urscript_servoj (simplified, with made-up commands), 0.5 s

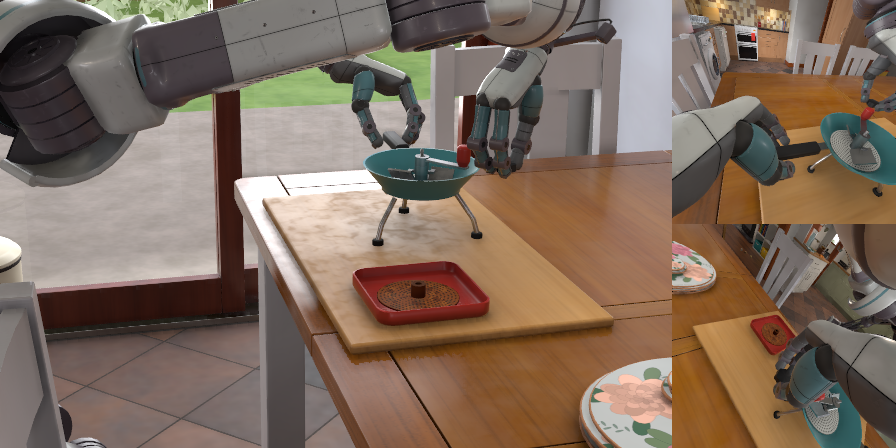R joints -27 131 57 83 124 -115 -156, 701 -406 939, 1 0 -100, -100 -10 -1, 21, tips 22 37 153, 34 77 154, 8 78 154. L joints 102 34 -61 106 73 -58 53, 742 -99 902, -25 -56 -79, -91 41 0, 30, tips 21 -33 153, 30 -83 155, 6 -83 154. Torso joints 278. Camera -465 -1500 1406, 58 74 -34, 79 -61 1
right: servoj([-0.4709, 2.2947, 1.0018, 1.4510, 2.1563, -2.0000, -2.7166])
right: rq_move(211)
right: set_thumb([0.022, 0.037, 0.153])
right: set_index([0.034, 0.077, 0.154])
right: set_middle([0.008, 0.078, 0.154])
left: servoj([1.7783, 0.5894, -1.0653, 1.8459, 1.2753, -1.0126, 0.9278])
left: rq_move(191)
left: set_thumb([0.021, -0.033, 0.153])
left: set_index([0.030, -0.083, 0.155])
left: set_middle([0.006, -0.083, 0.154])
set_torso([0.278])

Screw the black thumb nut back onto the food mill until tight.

right: servoj([-0.3676, 2.4154, 0.9862, 1.6492, 2.1552, -1.9904, -2.8445])
right: rq_move(242)
right: set_thumb([0.023, 0.057, 0.147])
right: set_index([0.032, 0.066, 0.151])
right: set_middle([0.008, 0.068, 0.150])
left: servoj([1.7804, 0.5892, -1.0650, 1.8471, 1.2744, -1.0143, 0.9297])
left: rq_move(192)
set_torso([0.277])
